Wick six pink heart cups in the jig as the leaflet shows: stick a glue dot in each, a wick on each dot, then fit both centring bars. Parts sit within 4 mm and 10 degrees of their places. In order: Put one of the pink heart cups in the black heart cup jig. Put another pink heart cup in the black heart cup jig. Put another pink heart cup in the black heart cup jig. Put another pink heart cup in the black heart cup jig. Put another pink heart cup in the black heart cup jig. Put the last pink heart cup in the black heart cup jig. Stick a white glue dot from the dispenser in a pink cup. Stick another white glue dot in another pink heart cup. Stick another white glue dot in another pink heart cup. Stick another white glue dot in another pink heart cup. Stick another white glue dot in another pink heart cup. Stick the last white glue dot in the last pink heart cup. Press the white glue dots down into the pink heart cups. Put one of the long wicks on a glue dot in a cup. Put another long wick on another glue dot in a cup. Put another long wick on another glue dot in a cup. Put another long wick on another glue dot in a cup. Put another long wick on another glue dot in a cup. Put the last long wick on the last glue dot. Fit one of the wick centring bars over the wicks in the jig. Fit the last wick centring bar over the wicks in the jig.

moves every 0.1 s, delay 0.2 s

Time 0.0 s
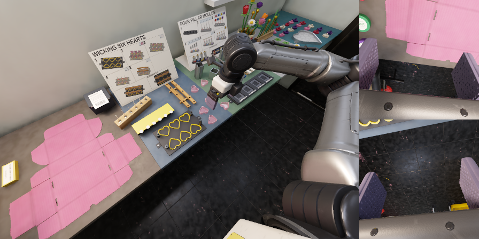C559 R538598330500600500580500560094e618564319 L348594262500600500580500560094e378559187

hold
B500500506
B500500521
B500500539
B500500551
B500500551
B500500541
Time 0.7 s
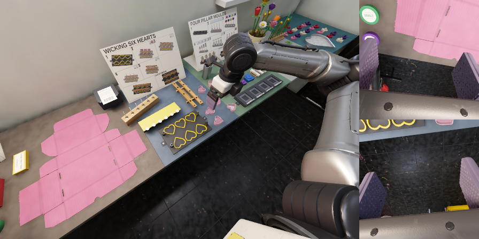C559 R538598330500600500580500560094e621564317 L348594262500600500580500560094e378559190

B500500522
hold
hold
hold
hold
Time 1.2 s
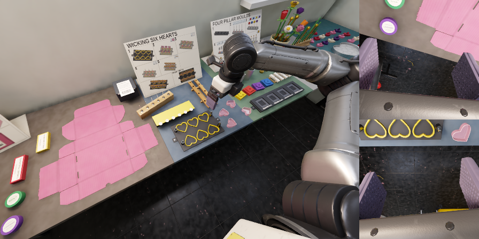C559 R538598330500600500580500560094e618564319 L348594262500600500580500560094e378559187

hold
hold
R507508508500499500462
R514517517500498500500
R521526524500498500500
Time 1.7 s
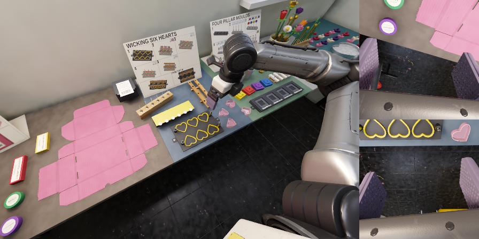C559 R539598330500600500580500560094e618564319 L348594262500600500580500560094e378559187

R525530528500497500500
R527532531500497500500
R527532531501497500500
R527532531501496500500
R527532531500496500500
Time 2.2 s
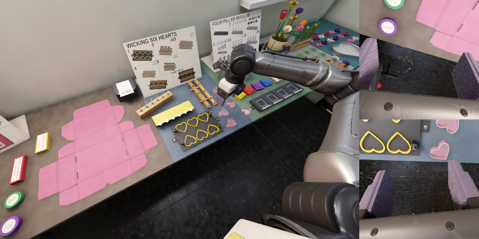C559 R549611343500600499577500564067e625569314 L348594262500600500580500560094e378559187

R526532531500497500500
R526532531501497500500
R526532531501497500500
R526531530501497500500
R522528526501497500500
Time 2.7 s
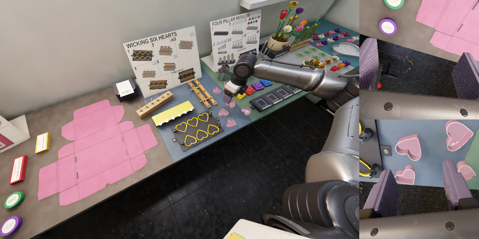C559 R565630361500600500572500569056e629572311 L348594262500600500580500560094e378559187

R517525521500497500500
R509523512
R503519505
R500512501
hold
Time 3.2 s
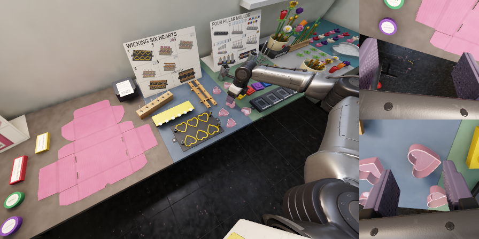C559 R575644371500600499569501572056e626575313 L348594262500600500580500560094e378559187

hold
hold
hold
R505505499501501500500
R510512499
R508517500
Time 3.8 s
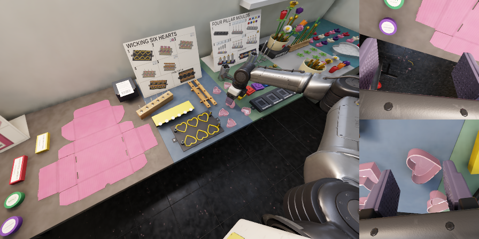C559 R575646371500600500569500572056e626575313 L348594262500600500580500560094e378559187

R503518500
R500512500
hold
R500500500
hold
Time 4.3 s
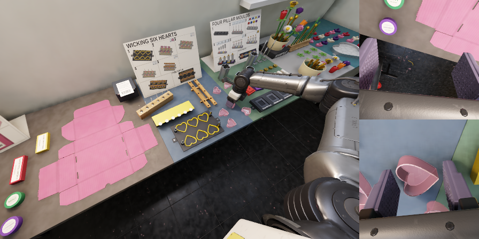C559 R577654371500600500570500571056e626577313 L348594262500600500580500560094e378559187

R500500500500500500483
hold
R500500500
Re500497501
hold
hold
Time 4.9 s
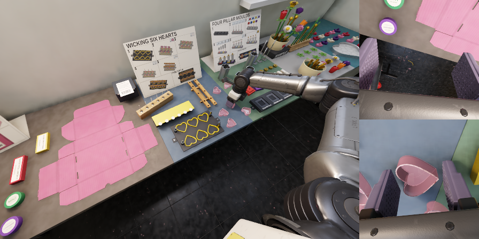C559 R577654371500600501570500571055e626577313 L348594262500600500580500560094e378559187

R500498500
R500487500500500500493
R499476499500500500504
R495470495
R489471490500497500500
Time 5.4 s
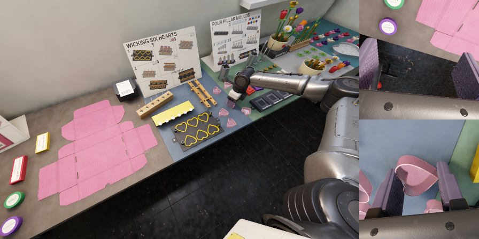C559 R577652371500600501570500571043e626576313 L348594262500600500580500560094e378559187

R479477482499489500500
R470485474499481500500
R464493467500477500500
R460498463500476500500
R458501461499477500500
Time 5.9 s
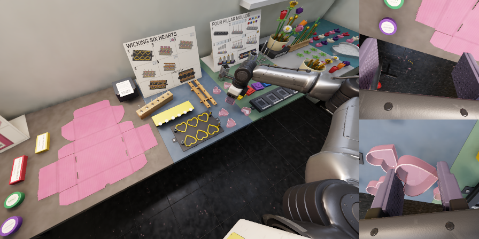C559 R569638364500600500559500581043e628574311 L348594262500600500580500560094e378559187

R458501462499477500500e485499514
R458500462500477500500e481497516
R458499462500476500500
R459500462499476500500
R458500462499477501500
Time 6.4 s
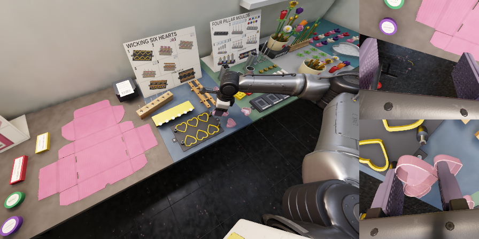C559 R547638344500600501519499598043e621574317 L348594262500600500580500560094e378559187

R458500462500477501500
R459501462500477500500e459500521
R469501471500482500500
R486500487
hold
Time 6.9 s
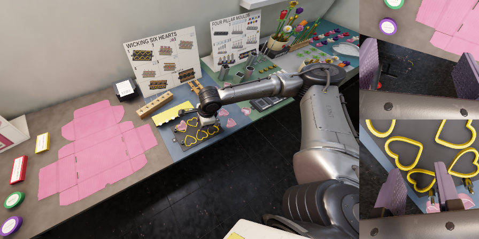C559 R524638324500600501475499597037e604575328 L348594262500600500580500560094e378559187

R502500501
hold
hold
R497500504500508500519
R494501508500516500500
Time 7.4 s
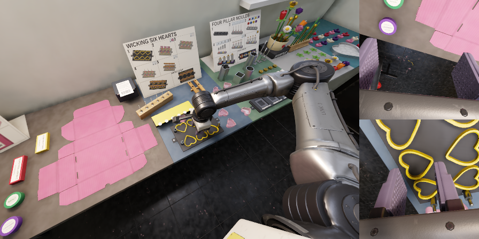C559 R521638320500600501469499595037e600575329 L348595262500600500580500560094e378559187

R490502512500524500500
R487502516500530500500
R486502517500533500500
R487502517500533500500
R487502517500534500500e488501504
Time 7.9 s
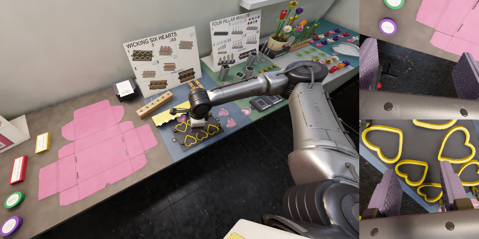C559 R517639325500600500501500600053e596576331 L348595262500600500580500560094e378559187

R487502517500534500500e488500504
R486502517500533501500e486499504
R487502517500532501500
R488501515500529500500
R490502511500525500500
